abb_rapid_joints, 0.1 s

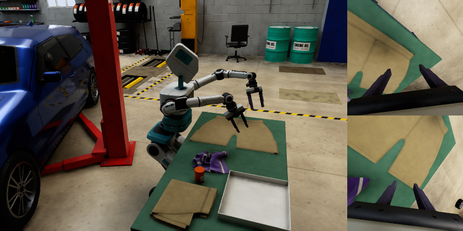R joints 130 44 -121 88 -68 63 -85, 594 -223 160, 41 21 -89, 74 50 46, 58. L joints 114 35 -109 61 118 -72 -22, 654 230 140, 31 -29 -91, 69 72 0, 99. Torso joints 192. Base. Camera 763 -1889 1022, -34 84 -42, 93 36 -3
T_ROB_R: MoveAbsJ [129.9,43.6,-120.8,88.3,-67.6,63.1,-85.0], vmax, fine, tool0;
T_ROB_R: g_MoveTo 58.0;
T_ROB_L: MoveAbsJ [114.1,35.2,-109.0,60.5,118.2,-72.4,-21.8], vmax, fine, tool0;
T_ROB_L: g_MoveTo 99.0;
Set_torso [192.1];
Set_base [0.0,0.0,0.0];

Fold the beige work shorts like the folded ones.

T_ROB_R: MoveAbsJ [127.5,42.7,-120.6,85.2,-66.4,60.6,-79.1], vmax, fine, tool0;
T_ROB_R: g_MoveTo 61.0;
T_ROB_L: MoveAbsJ [113.4,35.1,-108.9,60.5,117.9,-71.8,-21.8], vmax, fine, tool0;
T_ROB_L: g_MoveTo 96.0;
Set_base [-0.1,0.0,0.0];
